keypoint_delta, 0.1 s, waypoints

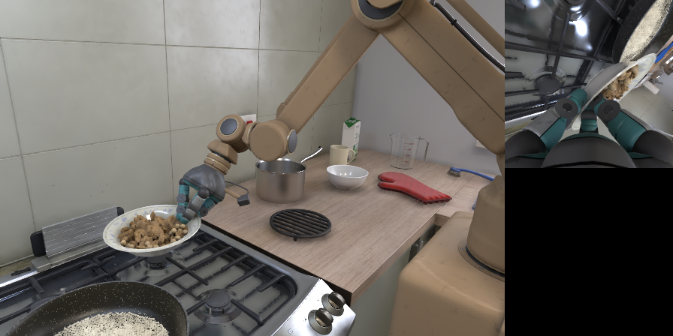R -140 344 715, -48 78 -41, -59 -63 -51, 0, tips 0 -14 121, 8 4 119, -8 4 119. Camera 478, 1 30 95, 100 -2 0

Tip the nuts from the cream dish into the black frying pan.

R492469443546529524525515492t500530475i473484465m527484465
